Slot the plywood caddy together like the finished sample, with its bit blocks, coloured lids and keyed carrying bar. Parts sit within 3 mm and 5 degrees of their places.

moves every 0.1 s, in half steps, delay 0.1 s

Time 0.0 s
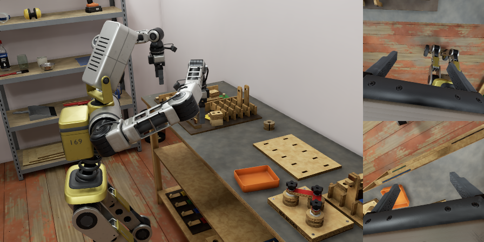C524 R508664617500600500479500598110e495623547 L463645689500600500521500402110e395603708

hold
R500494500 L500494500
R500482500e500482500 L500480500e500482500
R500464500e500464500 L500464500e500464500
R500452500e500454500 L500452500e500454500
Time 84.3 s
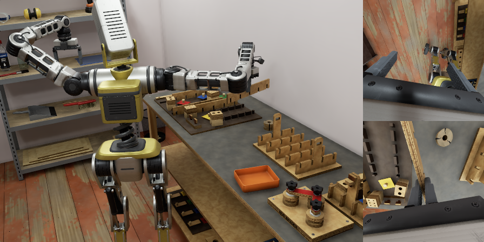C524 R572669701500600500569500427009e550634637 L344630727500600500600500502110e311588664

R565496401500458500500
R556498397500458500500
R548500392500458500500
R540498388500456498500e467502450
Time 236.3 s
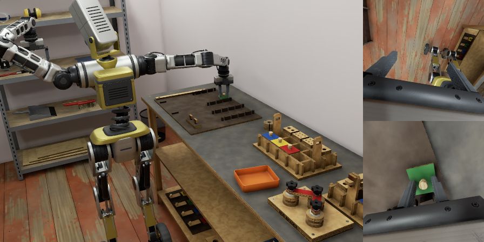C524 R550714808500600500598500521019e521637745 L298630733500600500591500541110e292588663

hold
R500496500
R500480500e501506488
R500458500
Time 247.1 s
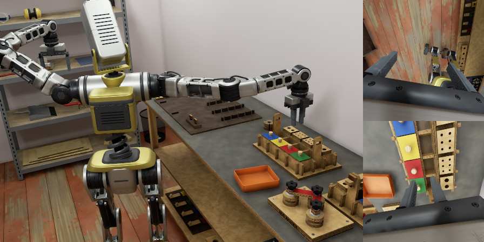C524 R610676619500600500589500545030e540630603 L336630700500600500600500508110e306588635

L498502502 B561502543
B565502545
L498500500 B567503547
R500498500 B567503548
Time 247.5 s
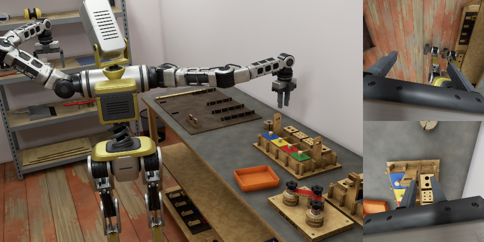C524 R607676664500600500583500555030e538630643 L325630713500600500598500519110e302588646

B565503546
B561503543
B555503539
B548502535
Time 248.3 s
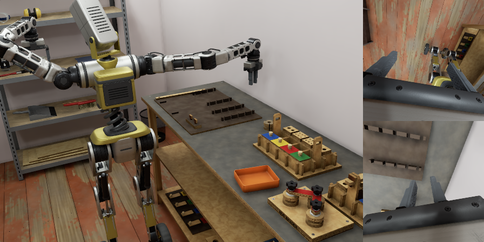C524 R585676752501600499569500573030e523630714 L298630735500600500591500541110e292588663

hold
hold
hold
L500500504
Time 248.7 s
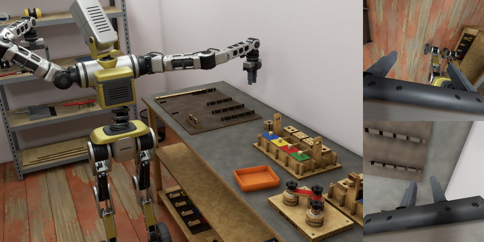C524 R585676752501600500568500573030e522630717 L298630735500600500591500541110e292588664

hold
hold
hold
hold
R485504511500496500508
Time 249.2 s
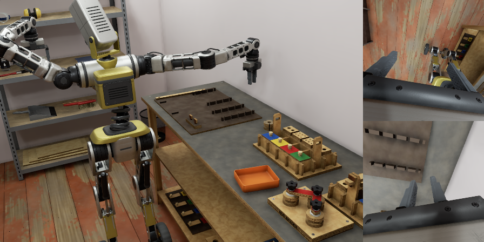C524 R584676752501600500568500573030e522630717 L298630735500600500591500541110e292588664

R467508522498490498500
R446514537496484496500
R429518550496478496500
R419522560496476496500
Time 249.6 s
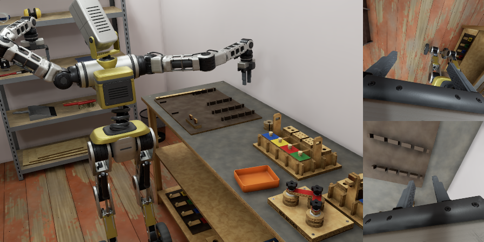C524 R576678758503600498562500579038e521631712 L298630735500600500591500541110e292588664

R414524563496474496500e497512488
R410524565496472496500e502514502
R410522567498472494500e503510510
R410522567498472494500e505504518
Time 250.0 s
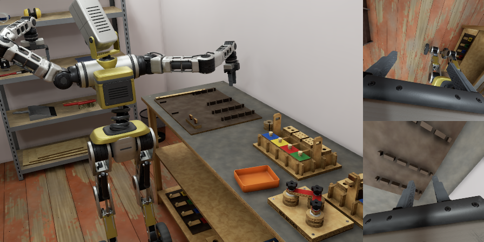C524 R557683772508600496545500589038e521633709 L298630735500600500591500541110e292588664

R410524565498474494500e507502526
R412524565496474496500e508502534
R412524565498472496500e509504549
R412522567498472494500e509504555
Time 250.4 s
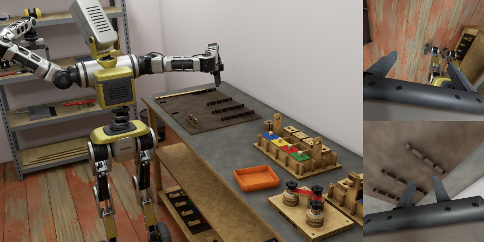C524 R538688786513599496526500597038e522633715 L298630735500600500591500541110e292588664

R410522567498474494500
R412524565500474494500
R412524565500472494500
R412522565500472494500
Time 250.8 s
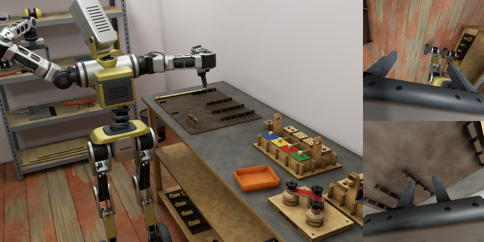C524 R519693800519598499506500600038e523633728 L298630735500600500591500541110e292588664

R410522567500474494500e491506588
R412524567500474492500e483508593
R412522569500472492500e477508593
R412524567502472494500
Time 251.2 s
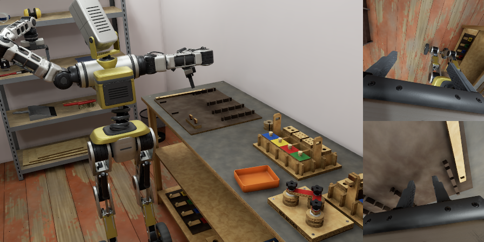C524 R500698814524597503486500599038e521634747 L298630735500600500591500541110e292588664

R414524565502474494500
R421530560502476494500
R433536552502480496500
R458538532502488498500
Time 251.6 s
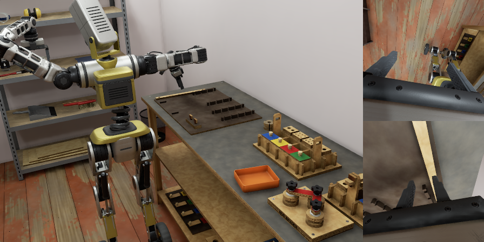C524 R482704828527596509468500595038e513636766 L298630735500600500591500541110e292588664

R483534511
R498520500
hold
hold
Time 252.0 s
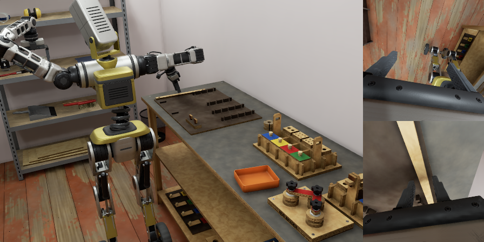C524 R479710830528596511465500594038e509638772 L298630735500600500591500541110e292588664

hold
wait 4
R502512498500498500500
R504524498
R502530498
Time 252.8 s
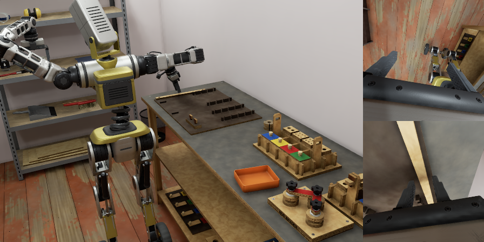C524 R479710830527596511464500593038e509638772 L298630735500600500591500541110e292588664

R500528500
R500520500
R500510500
R498504500
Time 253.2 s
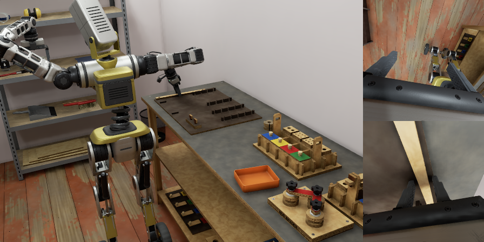C524 R479716830527596511464500593038e508639773 L298630735500600500591500541110e292588664

hold
hold
R500500500500500500462
hold
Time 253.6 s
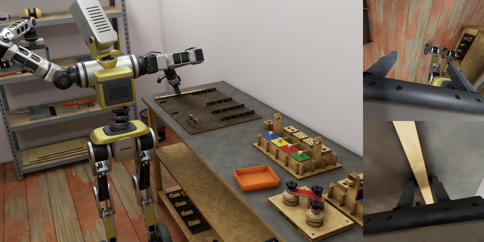C524 R479716830527596511464500593038e508639773 L298630735500600500591500541110e292588664

hold
hold
hold
hold
R500480500
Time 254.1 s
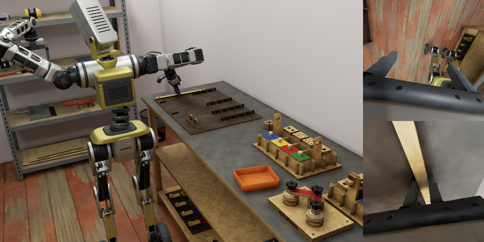C524 R479716830527596511464500593021e508639773 L298630735500600500591500541110e292588664

R500458500
R500434500
R500422500
R500432500
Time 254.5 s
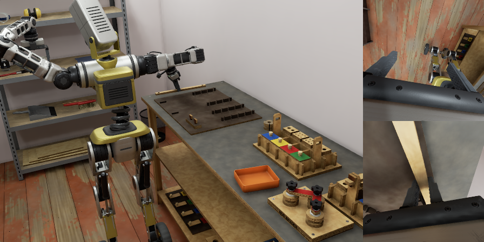C524 R479706830527596511464500593021e510637771 L298630735500600500591500541110e292588664

R502454500
R502476500
hold
hold
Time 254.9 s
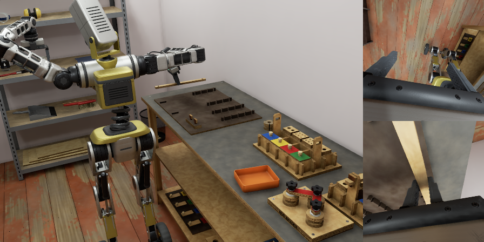C524 R479698830527596511464500593021e511636770 L298630735500600500591500541110e292588664

hold
hold
hold
R498502500
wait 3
B498500500
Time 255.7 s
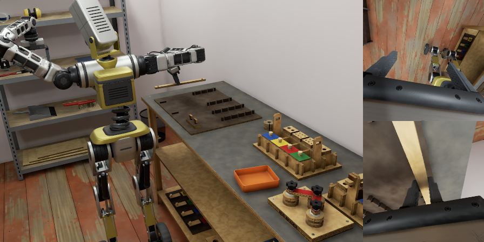C524 R479698830527596511464500593021e511636770 L298630735500600500591500541110e292588664

B492500500
B483500500
B474500500
B466500500
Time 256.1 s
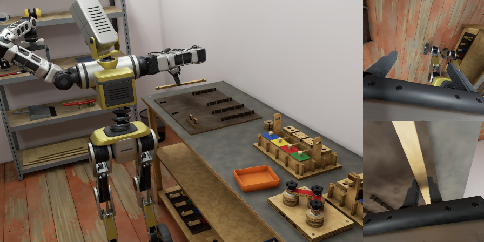C524 R481698826527596511464500593021e512636767 L300630731500600500591500541110e293588661

B458500500
B451500499
B445500499
B440500500
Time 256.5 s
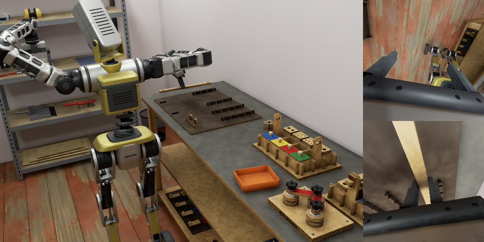C524 R489698809527596511464500593021e519636751 L308630714500600500591500541110e301588646

B436500500
B433500500
B430500500
B429500500
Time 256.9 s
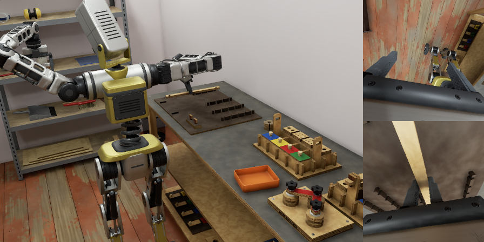C524 R500698783527596511464500593021e530636726 L319630688500600500591500541110e312588621

B429500499
B430500499
B432500500
B436500500
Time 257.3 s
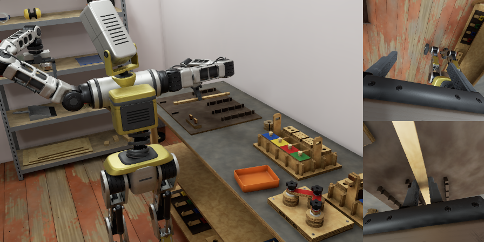C524 R513698755527596511464500593021e543636698 L332630661500600500591500541110e324588593

B441500500
B446500499
B452500500
B458500500
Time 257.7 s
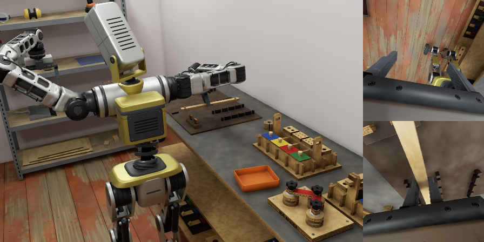C524 R523698732527596511464500593021e553636674 L342630638500600500591500541110e334588570

B466500500
B474500499
B483500500
B492500500
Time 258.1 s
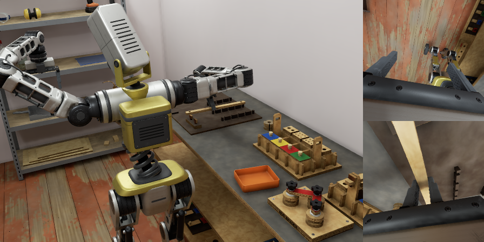C524 R529698719527596511464500593021e560636660 L348630625500600500591500541110e341588556

hold
R500502502498500498500
hold
hold
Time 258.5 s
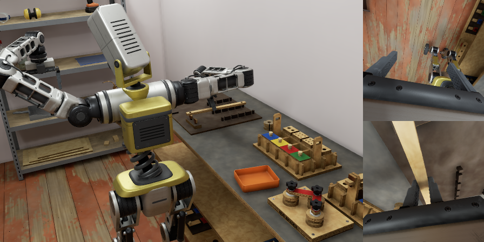C524 R529698719528595510464501593021e560636659 L348630625500600500591500541110e341588554

R514490495500512500500
R533482490500528500500
R555468483500546500500
R571458478500560500500
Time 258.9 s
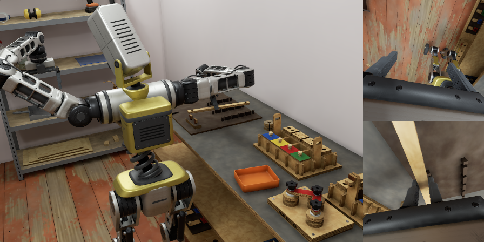C524 R532696718529595507473501596021e561636658 L348630625500600500591500541110e341588554

R582452474500570500500
R586450473500576500500
R586450471500576500500
R586448473500576498500
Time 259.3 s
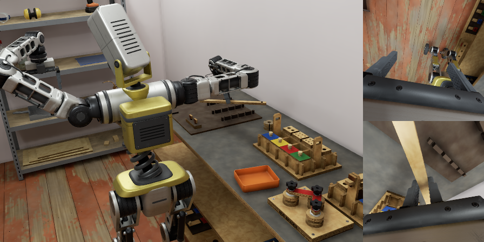C524 R551685712528596491530501595021e565634651 L348630625500600500591500541110e341588554

R586448473500576498500
R584454473500576498500
R582470474500574498500
R573492478500566498500
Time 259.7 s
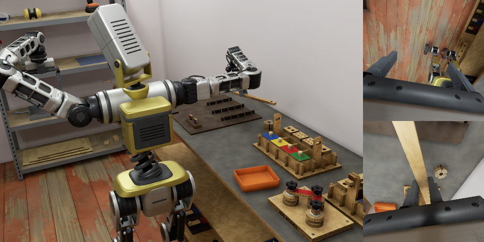C524 R569675706519596477577500564021e566634648 L348630625500600500591500541110e341588554

R549532485500544500500
R525564491500522500500
R510564499500508498500
R502546500
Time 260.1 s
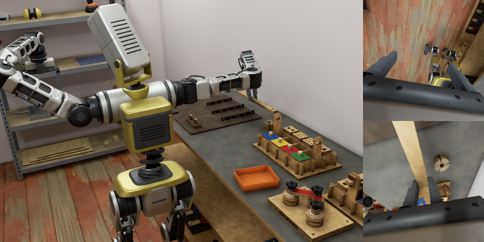C524 R579683703511595472592500539021e567634646 L348630625500600500591500541110e341588554

R498524500
hold
hold
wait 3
R500498502
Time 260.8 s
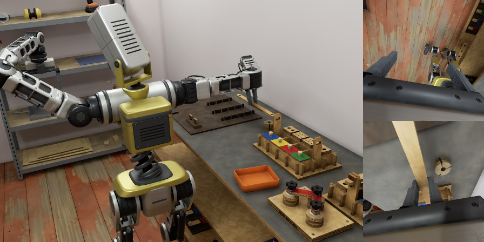C524 R579687703512596473592500539021e567634646 L348630625500600500591500541110e341588554

hold
R500498502
hold
hold
R503500490
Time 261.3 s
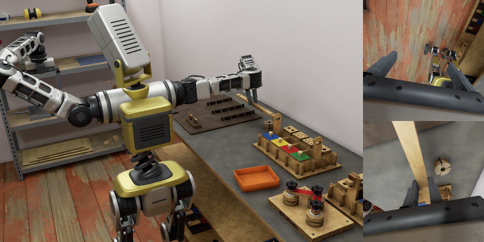C524 R579687703512596473592500539021e567634646 L348630625500600500591500541110e341588554

R505502480
R505502478
R505500482
R505500486
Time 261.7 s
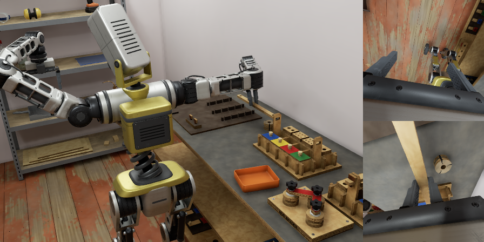C524 R579687700512596473592500540021e568633643 L348630625500600500591500541110e341588554

R507500488
R505500488
R505500488
R505500490
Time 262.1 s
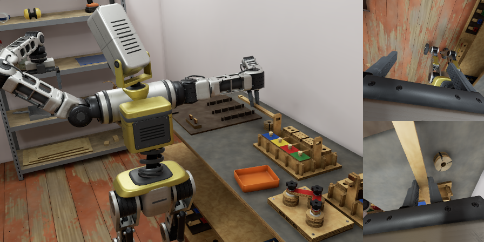C524 R580687698512596473592500540021e569633641 L348630625500600500591500541110e341588554

hold
hold
hold
R507498480
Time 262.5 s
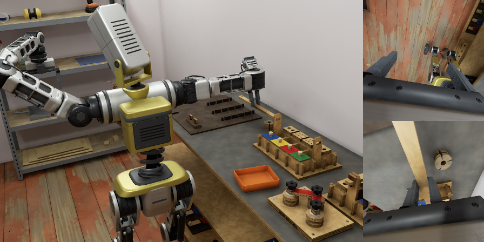C524 R581688697512596473592500540021e569633640 L348630625500600500591500541110e341588554

R516498463
R523500443e513496445
R528500433e513502439
R530500428e510498432
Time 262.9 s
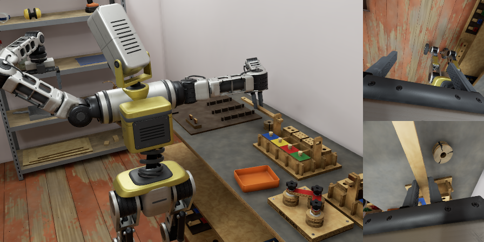C524 R584687689512596473592500540021e571632633 L348630625500600500591500541110e341588554

R532500426
R532500426
R532500426e499476436
R532500424e496472436
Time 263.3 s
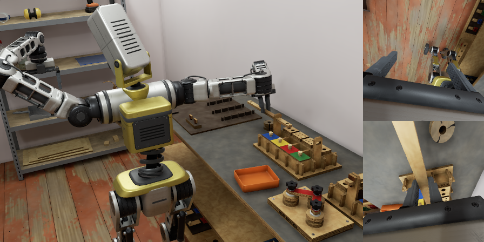C524 R591687674512596474592500540021e573631619 L348630625500600500591500541110e341588554

R530498428e493482438
R523500439
R518500455
R511500475
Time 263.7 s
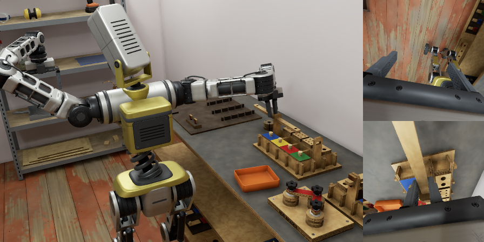C524 R596687661512596474592500540021e572627607 L348630625500600500591500541110e342588554

R505500488500500500517
hold
hold
hold
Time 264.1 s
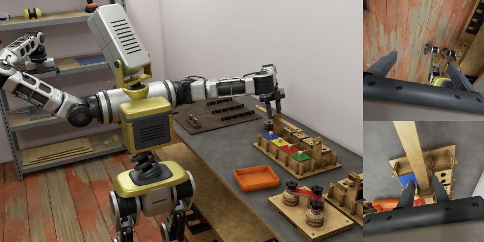C524 R597687659512596473592500540038e571626605 L348630625500600500591500541110e342588554

hold
hold
hold
R500482502
R500462500
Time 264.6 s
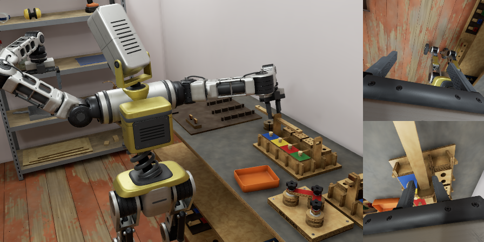C524 R597687659512596473592500540038e571626605 L348630625500600500591500541110e342588554

R503440490e494464496
R509426478e487440487
R521438451e482448467
R532464422e479472445
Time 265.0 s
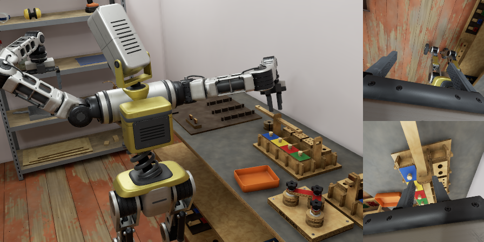C524 R598676657512596473592500540038e570619603 L348630625500600500591500541110e342588554

R541492406e479492437
R541512406e481502443
R537524414498500500500e483508451
R530532428e484512459
